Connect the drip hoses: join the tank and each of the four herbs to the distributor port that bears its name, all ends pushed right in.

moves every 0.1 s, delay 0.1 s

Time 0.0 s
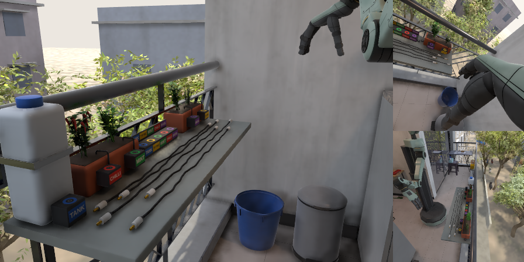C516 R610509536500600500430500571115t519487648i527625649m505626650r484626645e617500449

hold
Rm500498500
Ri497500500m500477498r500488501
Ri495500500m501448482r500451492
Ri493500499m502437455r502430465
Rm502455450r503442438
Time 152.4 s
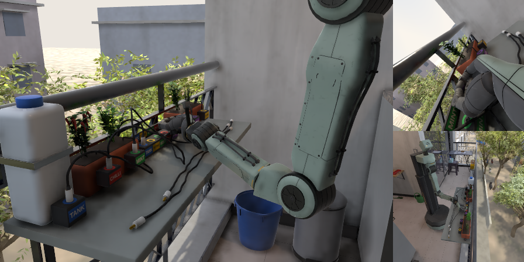C516 R469573527411515542543500590000t522547629i525563631m508552589r487548580e561580408

R499512500t500505499
R499511500499497500500t501506499
R499509500499495500500t501506499
R499510501499494501500t501503497i501496497
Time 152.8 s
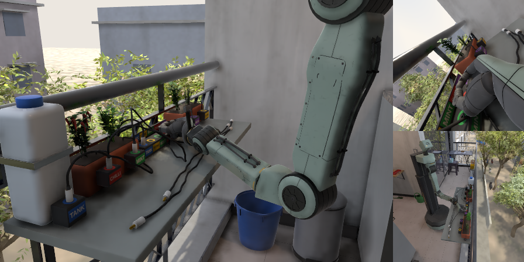C516 R470576526409516539540499592000t522549630i525563632m508552589r487548580e562580408

R498511502499493501500t502513492i503487491m500500498r500500498
R498512502499493501500t504523484i505478483m500500496r500500496
R497513502498493501500t506531476i507471475m501500496
R496513502497493501500t507531476m501500496r500500496
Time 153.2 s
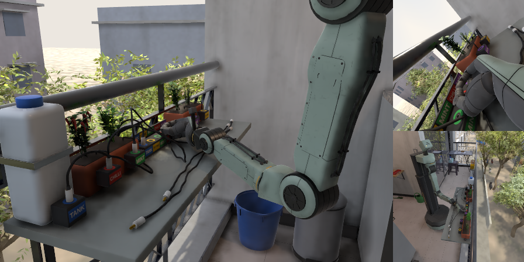C516 R470577526407516532532498595000t521550629i526561631m507551585r487548576e562580408

R495514501497493501500m501500496r500500497
R494515501497492501500m501500496r500500497
R493516501497492502500m501500496r500501497
R492516500497493502500m501500497r500501497
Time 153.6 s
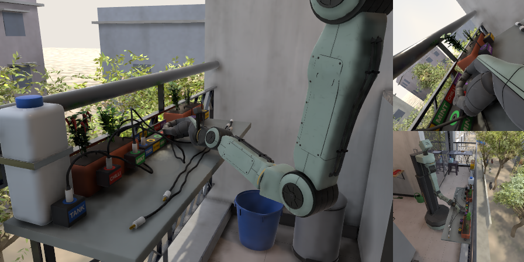C516 R471577527405517525525497597000t521550629i526561631m507551581r487548573e562580409

Rm501501497r500501497
R491515498r500501497
hold
Rm502502498r500501498
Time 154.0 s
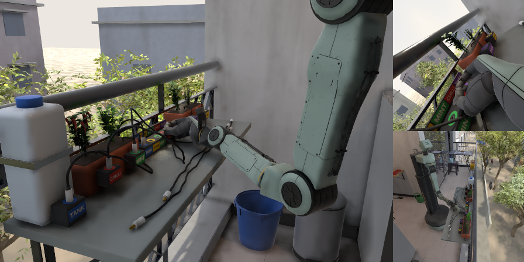C516 R471578527404517522522496597000t521550629i526561631m507551578r487550569e562580410

Rr499502499
hold
Rm501501499
hold
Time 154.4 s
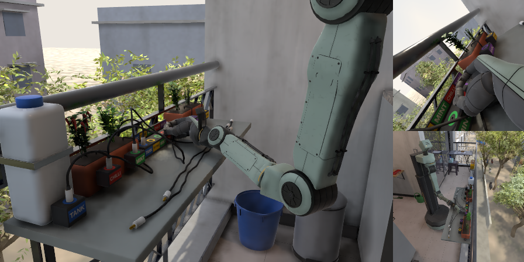C516 R471578527404517522522496598000t521550629i526561631m507553577r486552568e562580410

Rm501501499
R490513498
R490510498
R490507498
R490504498
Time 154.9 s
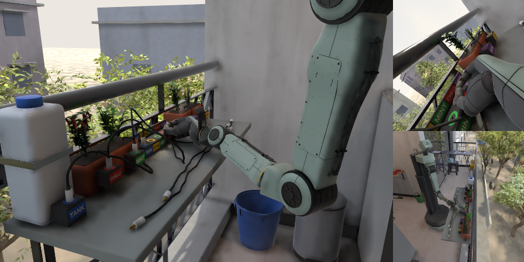C516 R471577527404517522522497598000t521550629i526561631m507554576r486552568e562580410

R491503498497498503500t506527480i506476480m501500501r501499501
R491504498t503512491i502490491m501501504r501498505
Rt501495498i499506498m500497508r500498507
Rt501490500i498512500m500499507r500496509
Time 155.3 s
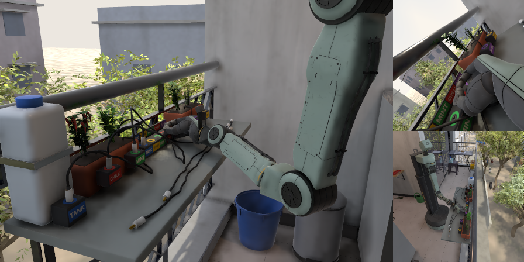C516 R471577527404516522522498598000t521550629i526562630m508554578r487551569e562580410

Ri498510502m500500506r500498509
Rm500501507r500500507
Rm500501507r500501505
Rt500499500m500501508r500501503
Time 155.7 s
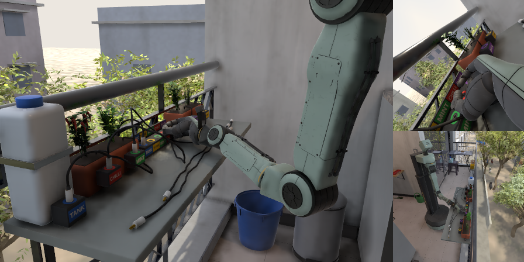C516 R471577526404516522522498598002t522541629i524573631m508551584r487548580e562580410

R491503502m500502508
R491499502m500503508r500501500
R491493502m500505507r500500499
R490487503i500499500m499506506
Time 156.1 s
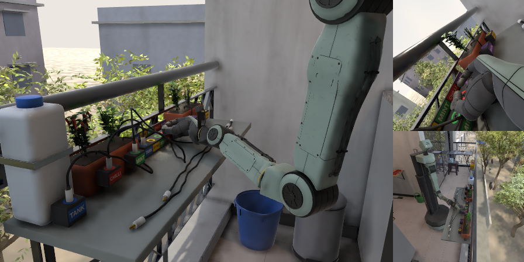C516 R471576526404516522523499597002t522540629i524573631m508549590r487549582e562580409

R491486503t500504500i500496500m500503500r500499498
R495487500t500505500i500495500m500500496
R494490499i501495500r500500499
Rt500503500i501495500m500499498
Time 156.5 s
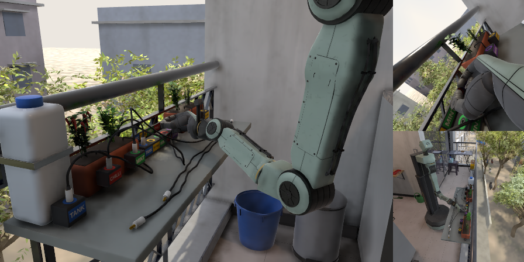C516 R469571526404516521521500598000t522543629i524570631m508554592r487548580e561580411

Rt500503500i501495500
Rt500503500i500495499
R501500500t500504500i500495499
Rt500504500i501495499
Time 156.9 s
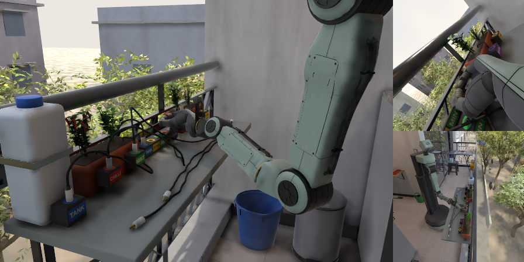C516 R468570526403515520520500598000t522546629i525563631m508553589r487548580e561579412

Rt500504500
R500501500t500505499
R500502500t500506499
R500505500t500506499
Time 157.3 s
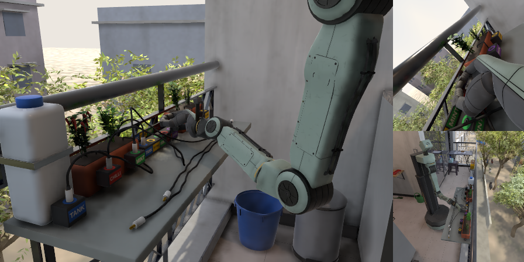C516 R468571526403515520520500598000t522548630i526562632m508552589r487548580e561579412

R500508500t501502498i500498498
R500512500t502510493i502489493m500500498r500501498
R499517500t504521486i504479485m500500496r500500497
R498520500498501500500t506530477i507472476r500500496
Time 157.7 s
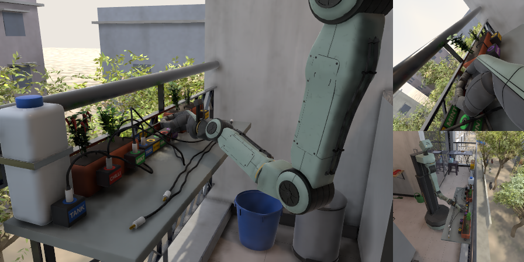C516 R469572526403515521521498598000t522549629i525562631m508553588r486548578e561579411

R496517500498504501500t507531476i507472475m500500496r501500496
R496509500499506501500t507531476m500500496r500500497
R497511499499506501500m500500496r500501497
R497512498499506501500r500501497
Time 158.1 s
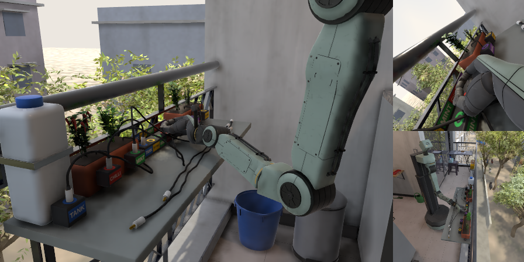C516 R469576527405516527527498596000t521550629i526561631m508553584r487548573e561580410

R498513498498506501500m501500496r500501497
R498515497497506501500r500501497
R499516498497506502500m501500496
R499517498497507502500m501500497r500501498
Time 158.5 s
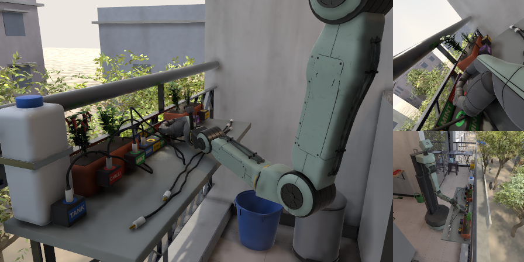C516 R469577527408516535535497594000t521550629i526561631m507555582r486550569e561580409

R500518498497507502500m501500497r500502498
R500518498496506502500m501500497
R501518498
hold
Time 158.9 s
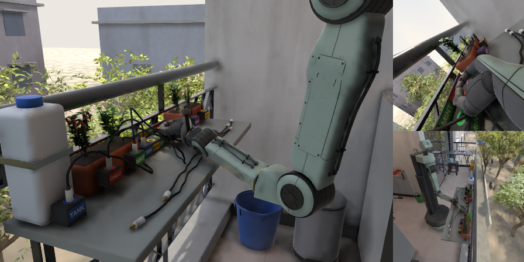C516 R468577528410516541541496591000t521550629i526561631m507557581r486552567e561580409

Rm501499498
hold
hold
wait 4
R502513498
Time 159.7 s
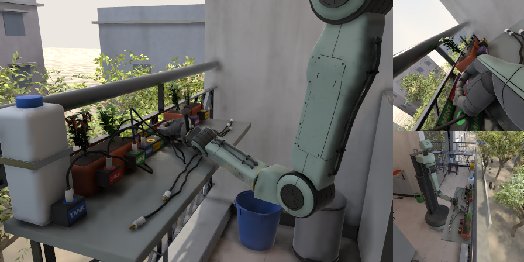C516 R468577527410516541541495591000t521550629i526561631m506558581r486552567e561580409

R502510498
R501506499
R501503499i507472476m501499499
Rt505522484i505480484m501498500r500499503
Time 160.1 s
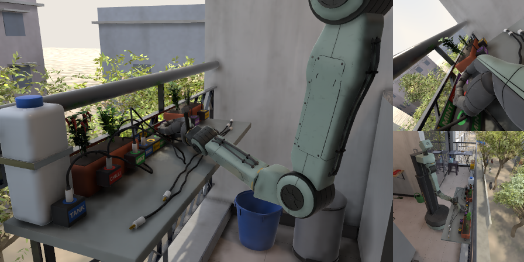C516 R468576527410517541541497591000t521550629i526561631m507558581r486552567e561580409

Rt502504494i501497494m501498503r500499506
Rt501491499i499510499m501496507r500497510
Rt501490501i498511501m501498505r500497508
Rm500499504r500499506
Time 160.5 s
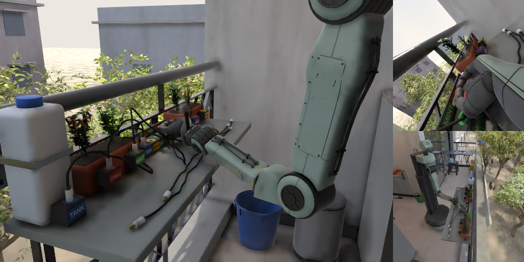C516 R469576527411516542542498591000t522546627i525566629m508554586r487549575e561580409

Rt500496501i499504501m500499504r500500504
Rr500501504
R500505501m501499505
R499501501m501499505
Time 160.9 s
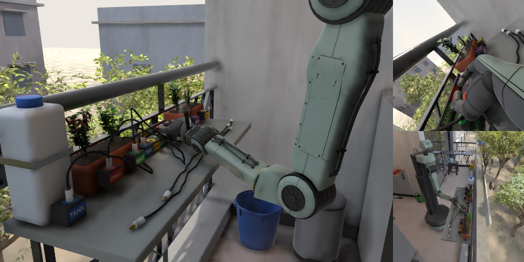C516 R469576527411516542542499591004t522540629i524573630m507553589r487548580e561580408

R499497502
R499490502r500500501
R499484501t500502500i500498500m500501499r500499500
R499484500t500505500i500495500m499501497r500500499
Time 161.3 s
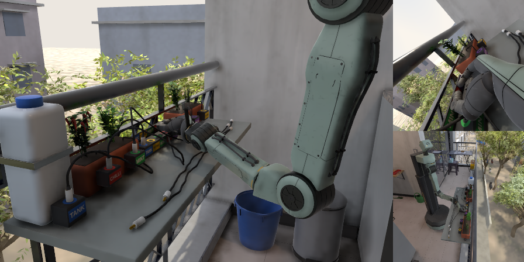C516 R469573527411516542543500590003t522540629i524573630m508552593r487549581e561580409

R500490500i501495500
R500495500t500504500i501495500r500500499
Rt500503500i501495500
Rt500503500i500495500
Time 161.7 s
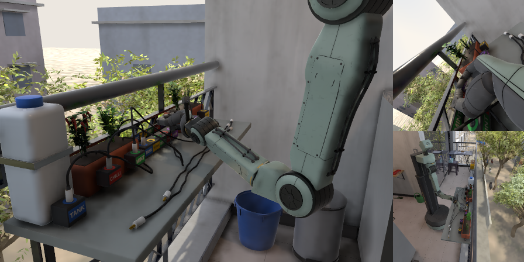C516 R468569527411516542543500590000t522545629i525567631m508552590r487548580e560580409

Rt500504500i500496500
Rt500504500
Rt501502498i501497498m500500499
R500501500t501506496i502492496m500500496r500500496
R500502500t500502499i500496499
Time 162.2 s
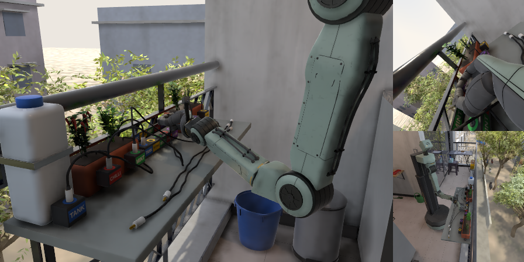C516 R468569527411515542543500590000t522548628i525563631m508552589r487548580e560580409

R500503500i500498499m500500496r500500496
R500506500i500498499m501500496r500500497
R500509500t500502499r500501497
R500512500i500498499m500500498
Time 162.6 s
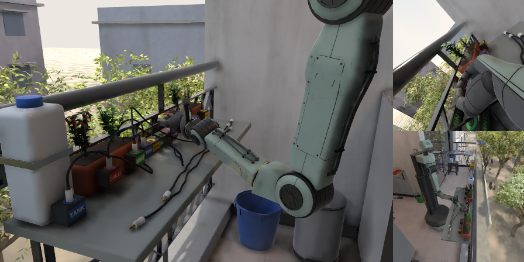C516 R468571527411515542543500590000t522548629i525563631m508552584r487548575e561580409

R500514500r500501499
R500512500500497500500
R500509500500495500500t501507496i501494496r500500501
R500508501500494500500t503518489i504483488
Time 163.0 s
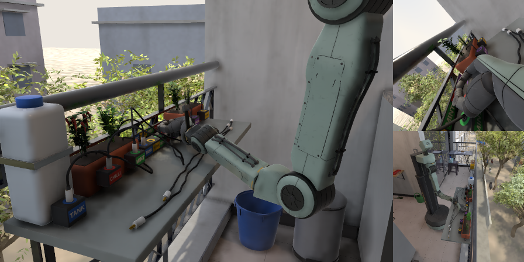C516 R468576527410515540541500591000t522548629i525563631m508552582r487550573e561580409

R500509501500493500500t506528480i507474479m500501498r500501499
R500511501499493500500t506529478i507473477m500501497r500501497
R500513502499494500500t506530478m500500497r500501497
R499514501499494500500m501501497r500501497
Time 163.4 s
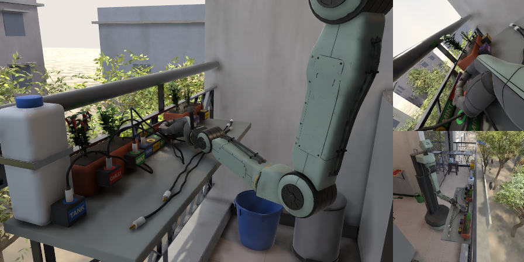C516 R469576526406515532532499595000t522549628i525561630m508553580r487550571e561580409

R499515501498494501500r500501498
R499517501497493501500i507473477m501501498r500501498
R498518500497493501500
R497517499498495501500m500501500
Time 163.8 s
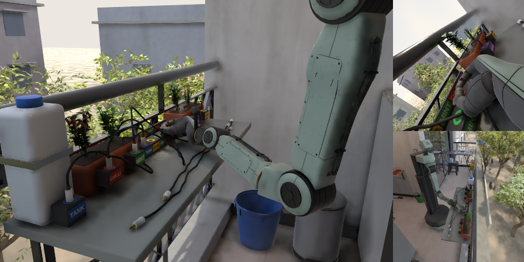C516 R469577527404516524524498597000t522550628i525561630m508553576r487551568e561579411

hold
hold
hold
hold
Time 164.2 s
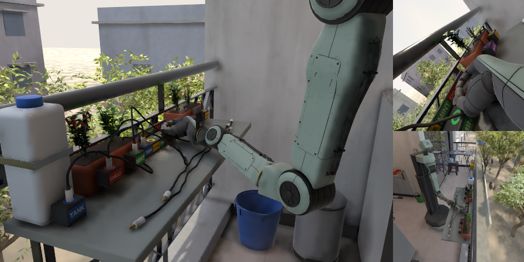C516 R469577527404516521521496598000t522550628i525561630m507553575r487552567e561579411

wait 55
R498510499t506529478i506474478
R499504500t504521486i504481486m501500502r500498503
R499498500t502505496i501497497m501499508r500497509
R500492500t501500500i499502501m500499513r500498511
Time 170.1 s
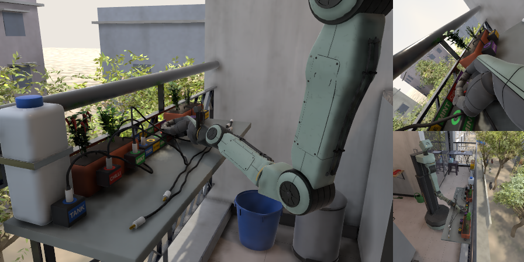C516 R469577527404517521521498598000t522550628i526561630m507553575r487551568e561580411

R506489499499498502500t501496500i499506501m500500512r500499509
R511489497499497499500t500493501i498508501m500500505r500500506
R511492498498494495500t500490501i499510500m500501503
R508494499498490491500t500491500i499509500r500500501
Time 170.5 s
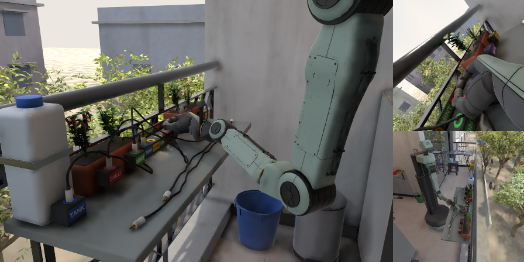C516 R472573526403518518518500598000t522546629i525567631m508552588r487548580e562580410

R507495500498488489500t500494500r500500499
R508495500498487487500t500501500i500499500
R509494500499487487500t500499500i500501500
R509493500500487487500t500495500i499505500
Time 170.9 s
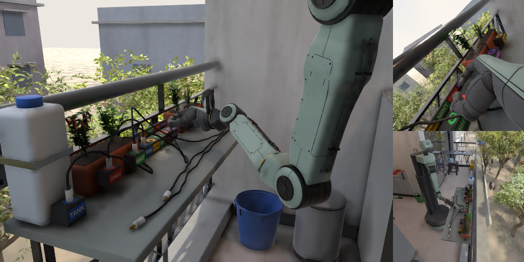C516 R476572525406533501502501600007t522537629i524575631m508553590r487548580e561579417

R509493500500486487500t500491500i499509500
R509493500501486487500t500489500i499510500
R508494500502487487500t500489502i499510501
R507494500502487487500t498489507i497510506
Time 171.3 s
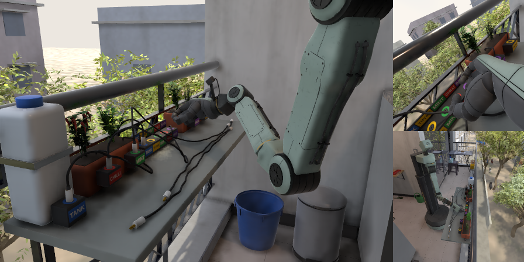C516 R480569524415551484482502598019t522530629i523584631m508553590r487548580e559576428

R506493501503487487500t496489512i497510511
R505493501503487487500t498490514i498510515
R505493501504487487500t500492512i500505511
R505493501504486488500t502496507i500505507
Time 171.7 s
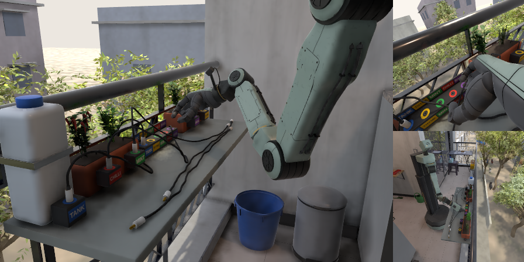C516 R484567524431567471464503593041t519515641i519598643m508553590r487548580e557572440

R504494501505486488500
R502495501506487488500t500499501
R501495501506487489500
R501495501506487489500t499499500
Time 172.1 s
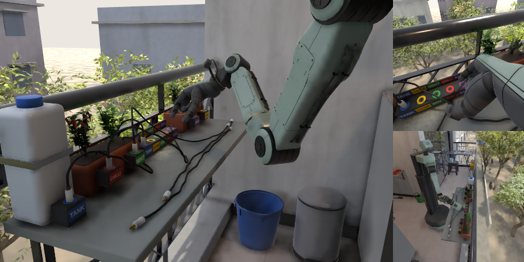C516 R486565524451580465446504584048t521511649i519603650m508553590r487548580e554566450

R501496501507487490500
R501497502508487490500
R499498502508487490500
R498498502508487490500
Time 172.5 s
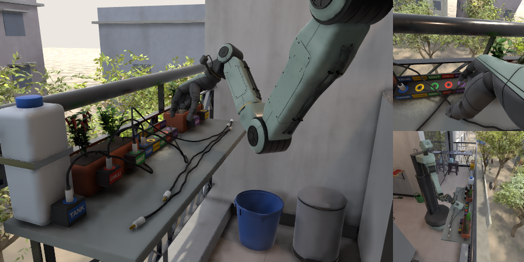C516 R488564524472590466431506572049t520510649i519603650m508553590r487548580e550561457

R497500502509487491500
R496501502510487492500
R496502502510487492500
R496502501510487493500
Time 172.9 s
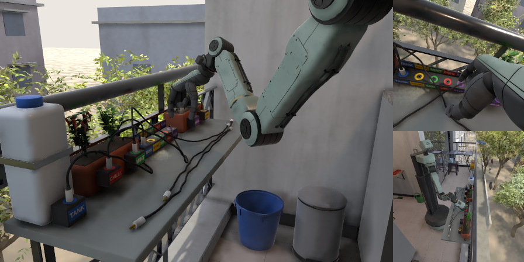C516 R487564526491596475419507558049t520510649i519603650m508553590r487548580e545557460

R495503501510486493500
R495503501510487494500
R495503501509489495500
R496503501507492496500
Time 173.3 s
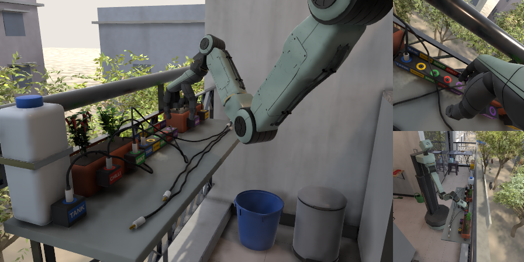C516 R486565527505599490410508542049t520510649i519603650m508553590r487548580e541556461

R497502501
R499501501501499500500
hold
hold
